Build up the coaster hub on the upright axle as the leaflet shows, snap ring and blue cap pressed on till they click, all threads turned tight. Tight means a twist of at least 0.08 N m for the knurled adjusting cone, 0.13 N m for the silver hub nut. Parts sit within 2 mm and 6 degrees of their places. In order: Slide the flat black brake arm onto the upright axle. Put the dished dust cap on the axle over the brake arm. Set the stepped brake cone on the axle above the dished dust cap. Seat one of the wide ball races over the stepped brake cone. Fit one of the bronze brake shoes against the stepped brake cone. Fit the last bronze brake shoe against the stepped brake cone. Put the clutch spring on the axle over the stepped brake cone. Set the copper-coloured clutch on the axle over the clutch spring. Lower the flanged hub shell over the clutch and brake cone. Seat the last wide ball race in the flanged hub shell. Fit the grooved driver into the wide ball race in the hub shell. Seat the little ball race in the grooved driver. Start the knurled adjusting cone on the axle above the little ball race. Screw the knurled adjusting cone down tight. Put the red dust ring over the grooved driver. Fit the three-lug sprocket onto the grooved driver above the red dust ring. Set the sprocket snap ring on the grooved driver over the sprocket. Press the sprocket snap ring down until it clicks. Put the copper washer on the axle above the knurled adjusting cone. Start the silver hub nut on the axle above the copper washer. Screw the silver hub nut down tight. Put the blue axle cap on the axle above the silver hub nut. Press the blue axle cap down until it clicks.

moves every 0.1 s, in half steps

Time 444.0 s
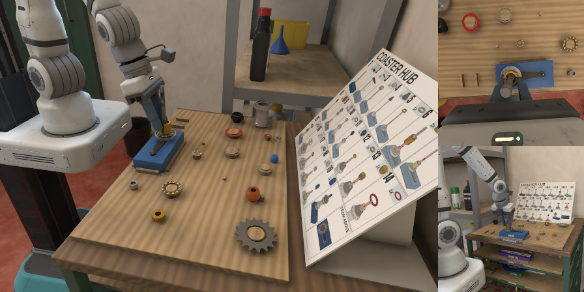C531 R468578397532595495482501402027e390459434

R500500500500500500510
R500500500500500500508
hold
hold
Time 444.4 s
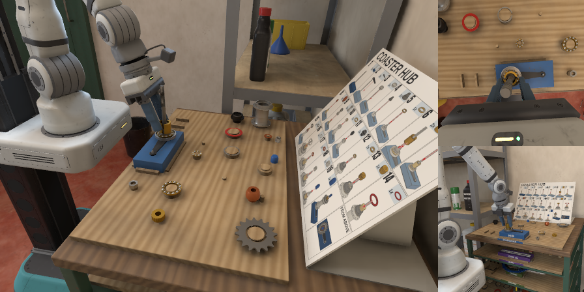C531 R468578397532595495482501402035e390459434

R500492500
R500480500
R500458500
R497434500
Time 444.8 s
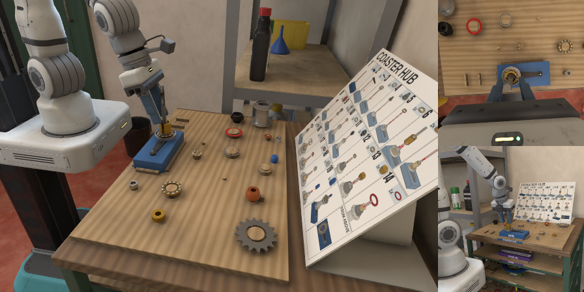C531 R468571397532595495482501402035e386459436

R500412500
R504400501
R522406503498498499500
R549428507498494499500
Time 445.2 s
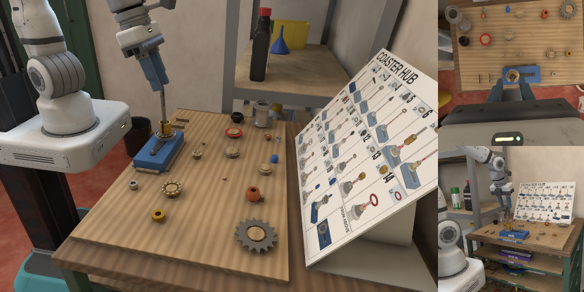C531 R471551398532594495483501401035e376460442

R578460511498490496496
R600490514500488493500
R608512517500486490500
R609528515500484490500
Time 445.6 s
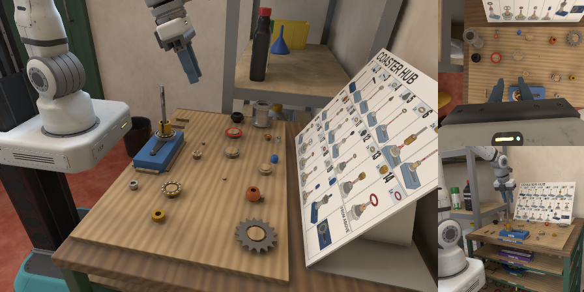C531 R493550401537593498492500400031e388459435

R608538517500484490500
R606544516500486490500
R602550515500486490500
R600554514501484488500
